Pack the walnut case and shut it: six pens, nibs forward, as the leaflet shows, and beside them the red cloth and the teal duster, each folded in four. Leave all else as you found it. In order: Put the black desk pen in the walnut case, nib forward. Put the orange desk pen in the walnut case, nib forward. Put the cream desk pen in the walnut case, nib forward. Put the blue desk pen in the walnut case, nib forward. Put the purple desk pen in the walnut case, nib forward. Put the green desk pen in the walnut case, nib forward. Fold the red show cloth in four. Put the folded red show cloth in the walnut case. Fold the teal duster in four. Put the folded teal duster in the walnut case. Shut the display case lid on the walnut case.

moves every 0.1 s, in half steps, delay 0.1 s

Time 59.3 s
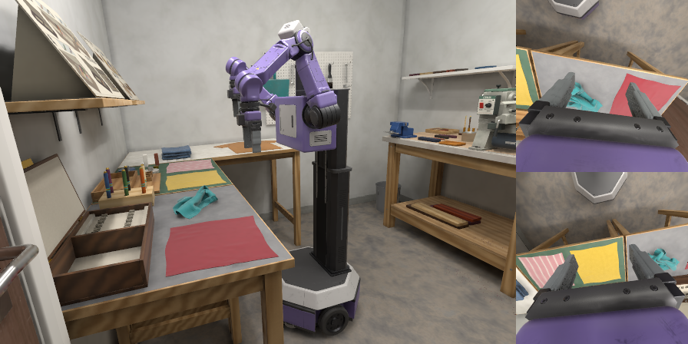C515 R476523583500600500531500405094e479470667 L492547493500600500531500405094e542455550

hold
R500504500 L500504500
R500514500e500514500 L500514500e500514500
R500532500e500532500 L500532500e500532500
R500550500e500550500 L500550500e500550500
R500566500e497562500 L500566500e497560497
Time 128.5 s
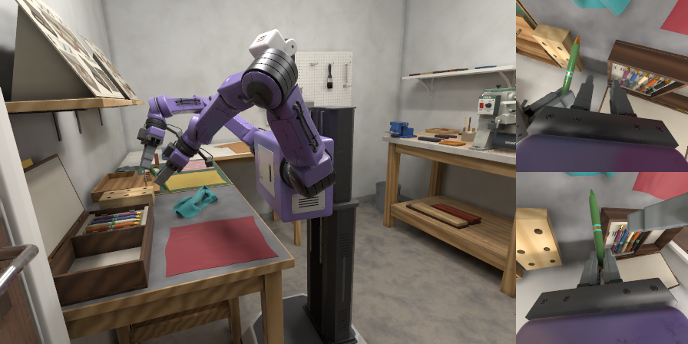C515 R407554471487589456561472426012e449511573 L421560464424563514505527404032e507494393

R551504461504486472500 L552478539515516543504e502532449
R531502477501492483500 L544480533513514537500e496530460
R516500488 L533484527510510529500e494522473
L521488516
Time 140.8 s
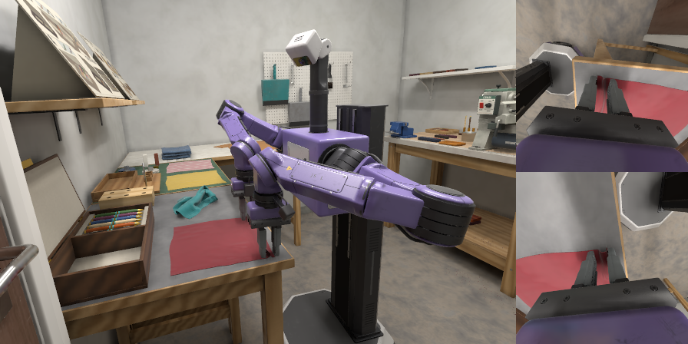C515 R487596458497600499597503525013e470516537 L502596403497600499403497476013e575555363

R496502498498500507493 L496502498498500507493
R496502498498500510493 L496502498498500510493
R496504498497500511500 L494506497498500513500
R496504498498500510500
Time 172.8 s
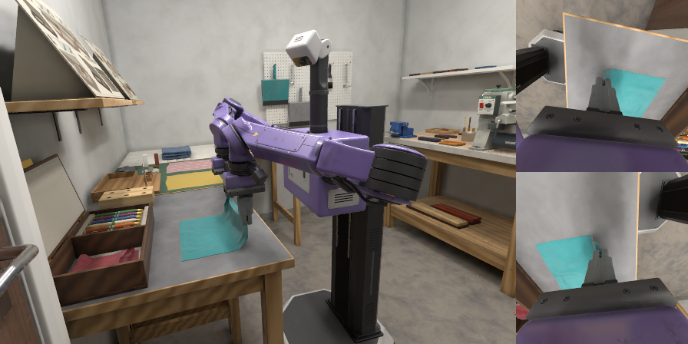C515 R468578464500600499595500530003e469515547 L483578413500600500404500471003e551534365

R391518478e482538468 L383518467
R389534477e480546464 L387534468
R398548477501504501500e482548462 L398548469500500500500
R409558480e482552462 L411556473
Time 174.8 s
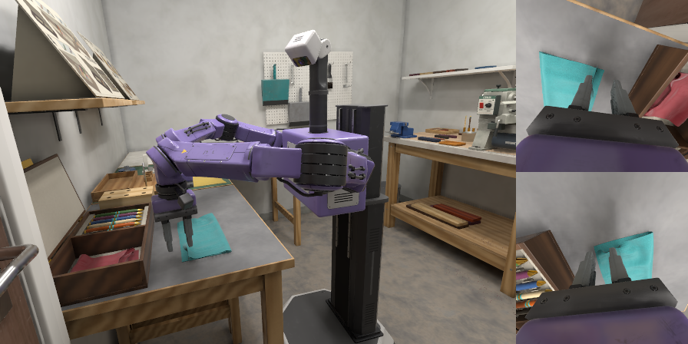C515 R436583457500600500596500527028e465526537 L449586403500600500415500448036e528530374

R559426546 L546480515500368500500e537464496
R548444537 L546484515500366500500e537468496
R530466524 L546484515500366500500e538464500
L545484513500370500505e537464502
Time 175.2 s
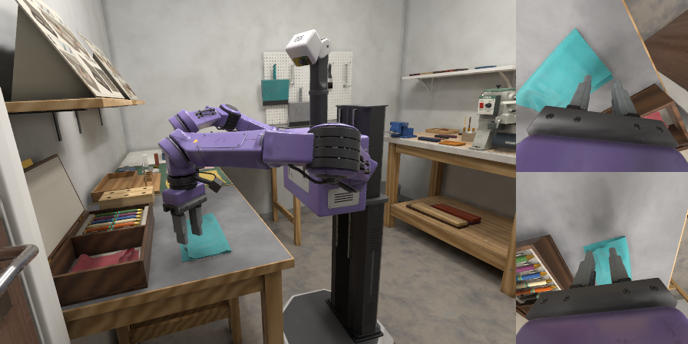C515 R444573463500600500596500527028e467518545 L456583405500600500465500406039e534525373

L538486512501390499500e532468503
R503498503 L529490508501414499500e524476502
L520494507501446499500e514484503
Le507492502
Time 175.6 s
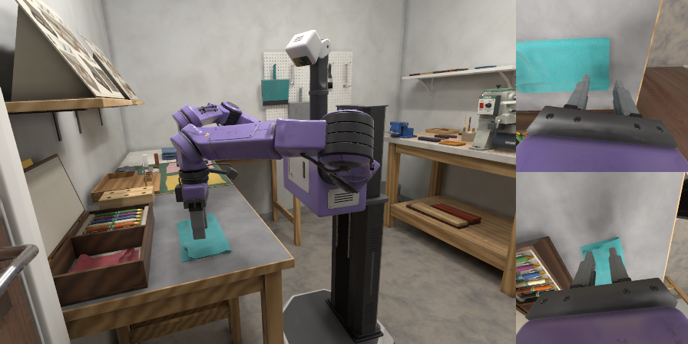C515 R445571465500600500596500527028e467518546 L462581407500600500523500403044e538521373

L504498502499488499500
R500500500
hold
L500500500
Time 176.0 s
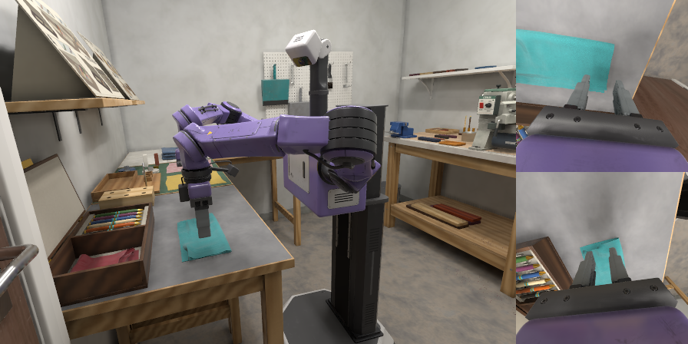C515 R445571465500600500596500527028e467518546 L462581407501600500528500404044e538520374

R500500503 L500504500
R497498511500498500500 L501520501503496500500
R492494527500498500504 L501538501506492503500
R485486552 L501560501507490502500
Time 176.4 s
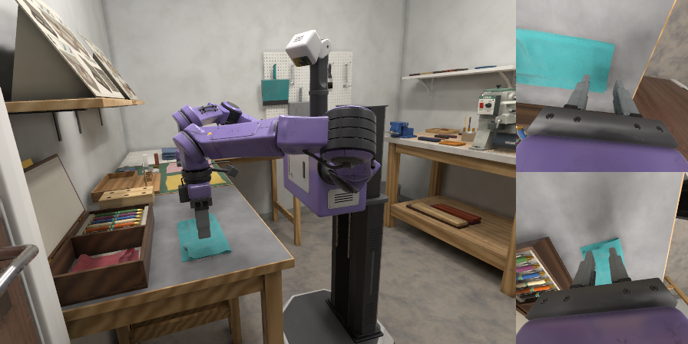C515 R445571466500600500596500528032e467518547 L462582407501600501529500404044e538521373

R478480577500498500500e498498569 L501570501506490503500
R472474599500498500500e500498589 L503568503504492502500
R470472612500496500500e504502596 L503556503e499528487
R468470616e510502597 L501542501501498501500
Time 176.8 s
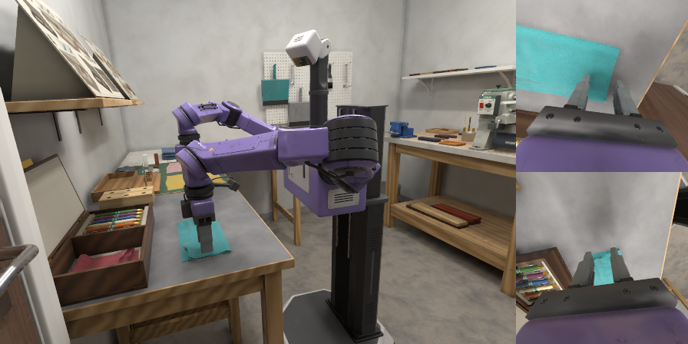C515 R441568478500600500596500529032e467517558 L462592407499600503534503406044e538525371

R471472611500496500506 L501530501
R475476591 L499518501
R481482569 L498510504501500501491
R488490543501498499500 L497504508
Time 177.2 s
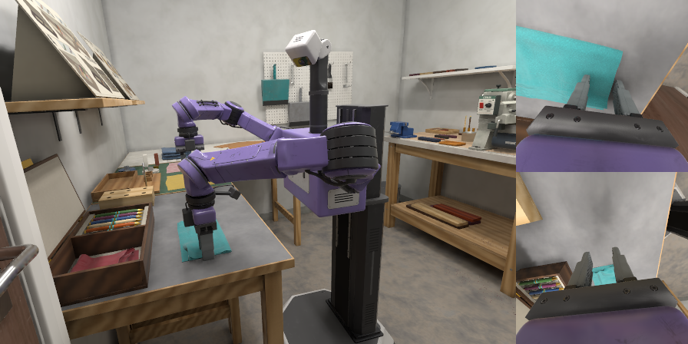C515 R437564493500600499595501530038e469518570 L462596408499600504534504406035e538527371

L497504511503500500490
L494504514503500500490
L495504515503500500492
L494504517504500502500
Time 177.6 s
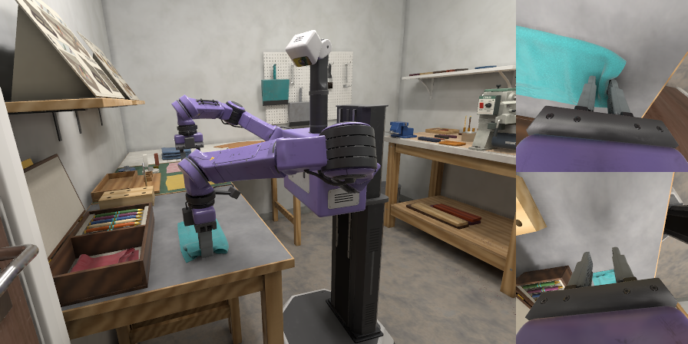C515 R436563495500600500595500531038e470518572 L462596409498600505534505406025e537527371

L494504517506500500490
L494504517507500502500
L493504520510500502500
L495504515508500503492
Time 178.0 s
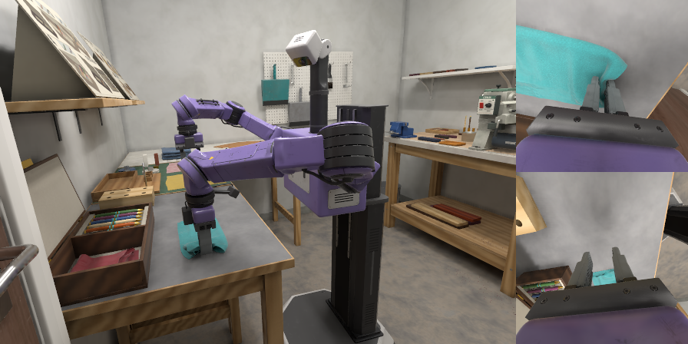C515 R436563496500600500595500531038e470518572 L461596412498600507534508406015e537527371

L497504514506500503492
L497504508
hold
L497504506501500499500
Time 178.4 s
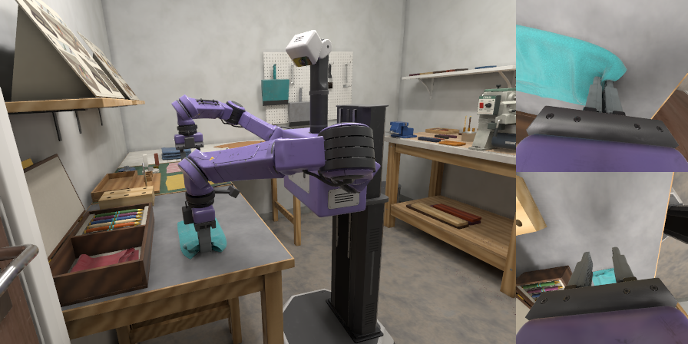C515 R436563495500600500595500531038e470518572 L461596413496599509534510406008e537527371

L497504506
L497494508499500499500
L495480513496500498500
L492460521489500497500
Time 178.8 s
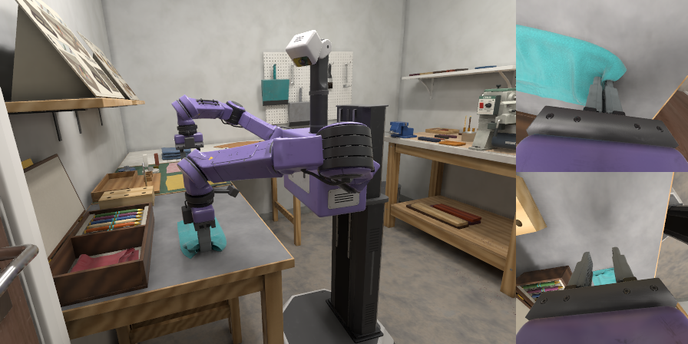C515 R436563495500600500595500531038e470518572 L460595414497600509534509406008e536526372

L490442525486500497500
L492438527485500495500
L493446522487500495500e479464530
L495464515
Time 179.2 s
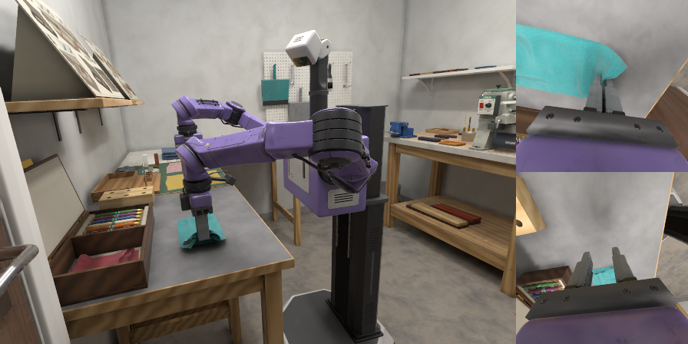C515 R436563496500600500595500531038e470518572 L459586418500600501534501406008e532520377

hold
hold
hold
hold
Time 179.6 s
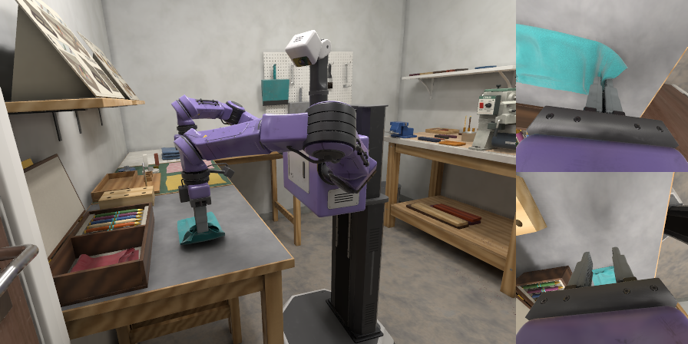C515 R436563495500600500595500531038e470518572 L459585418500600500534500406008e531519378

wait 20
L495490515
L489478535
L477462564
L469452588e452464557
L461460609e439466570
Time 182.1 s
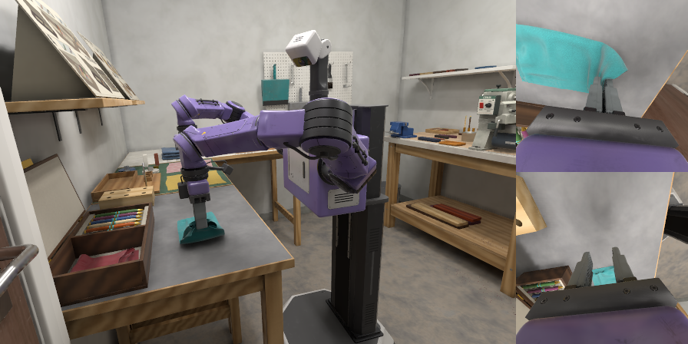C515 R436563495500600500595500531038e470518572 L456581425500600500534500406008e528515383

L459478619e430474578
L458508623500502500500e426486579
L459534619e424500577
L464552606e429512571
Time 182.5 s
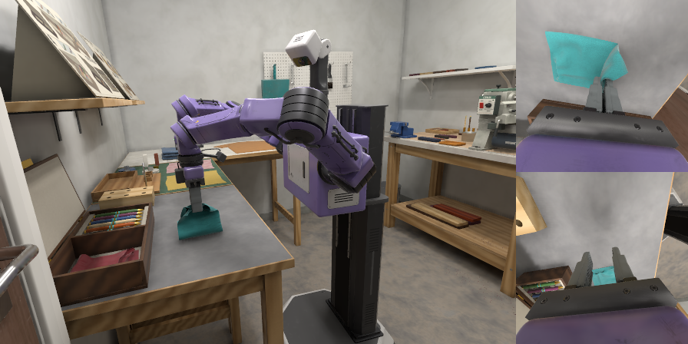C515 R436563496500600500595500531038e470517572 L450579442501600500534500406008e517512394

L468560592e438520562
L476562574e450522549
L482560557e459524538
L487554539e469522526
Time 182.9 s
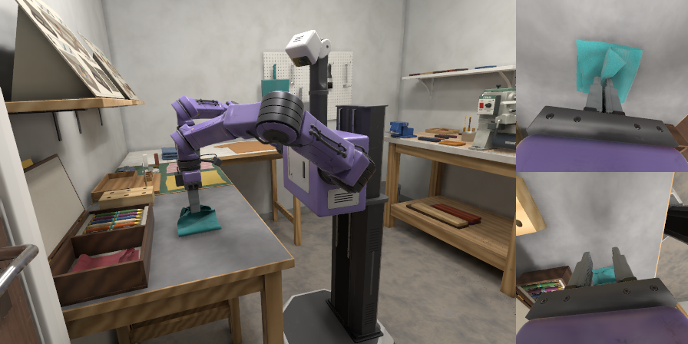C515 R436563496500600500595500531038e470518572 L445588455501600500533499406008e508515403

L490542528501500501522e477518519
L493528520e485510514
L495514515e490506509
L495506515e491504511
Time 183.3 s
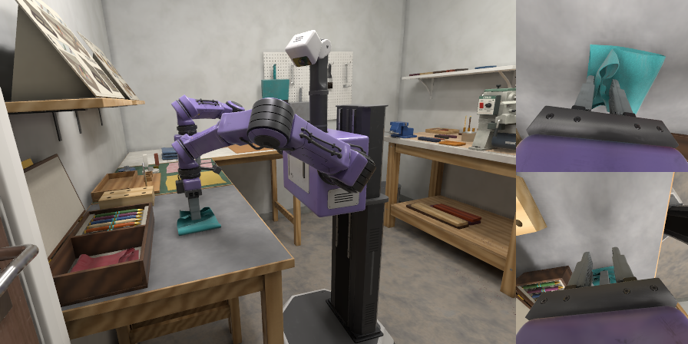C515 R436563495500600500595500531038e470517572 L444593458501600500533500406030e505517405

L493502520e489504515
L489500532e485504528
L485496546e480504540
L482482554e481500547
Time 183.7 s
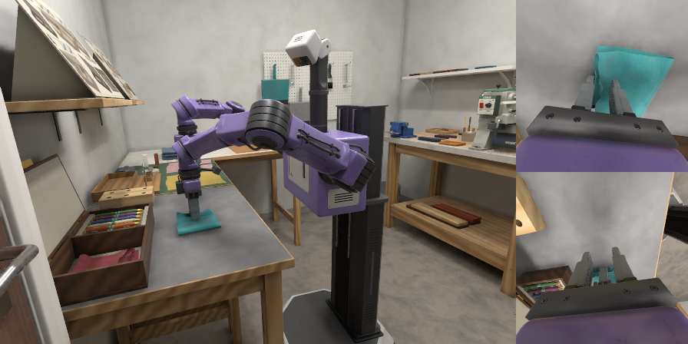C515 R436563495500600500595500531038e470518572 L443593462500600500533500406030e503517408

L484468550500500500503e485494543
L497452508e508482509
L513442458500500500504e530474467
L532448408e553474427
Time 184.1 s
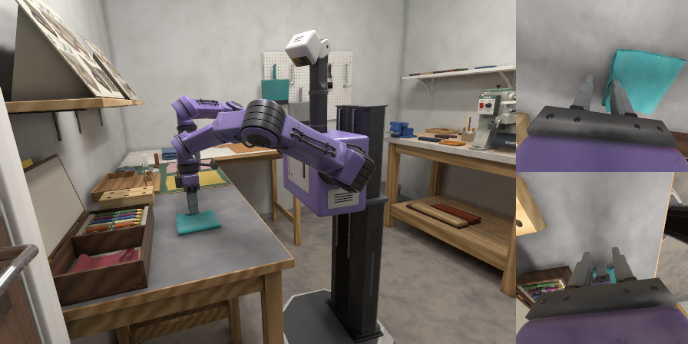C515 R436563496500600500595500531038e470517572 L441589467500600500533500406037e503515412

L543458379e566480404
L548470363e575488396
L548476363500500500507e578496399
L543482382e569500415
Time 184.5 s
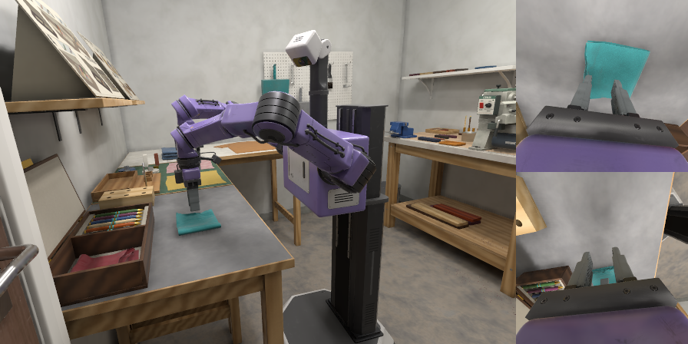C515 R436563495500600500595500531038e470518572 L448582448500600500533500406044e513513397

L535486408e555502436
L522492442e534504460
hold
hold
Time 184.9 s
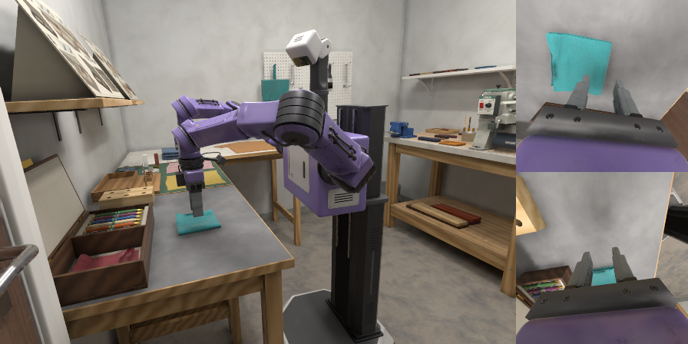C515 R436563495500600500595500531038e470517572 L452580437500600501534501406044e520513389

hold
hold
hold
L497520508504496502500
L492540518508490503500
